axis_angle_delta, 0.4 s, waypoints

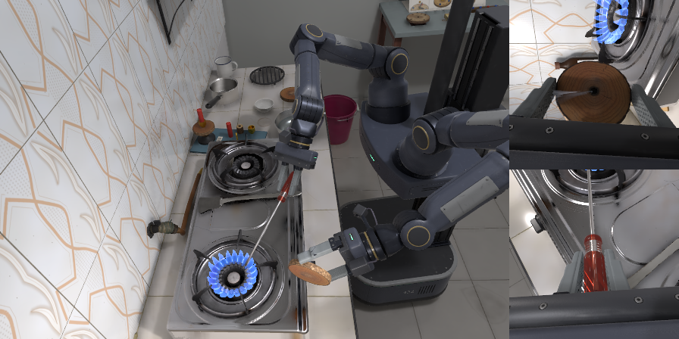R 503 271 196, 38 51 -78, 80 -59 0, 25. L 485 546 227, 94 6 -35, -35 1 -94, 92. Base. Camera 569 955 932, 1 -73 -69, -99 8 -11

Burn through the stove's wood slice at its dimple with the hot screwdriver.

right position: 0.0 0.0 0.0; rotation: 0.42 -0.58 0.70 0.8; gripper: 0.0
left position: 0.0 0.0 0.0; rotation: -0.99 -0.06 -0.13 0.1; gripper: 8.2
base: 0.0 0.0 0.0
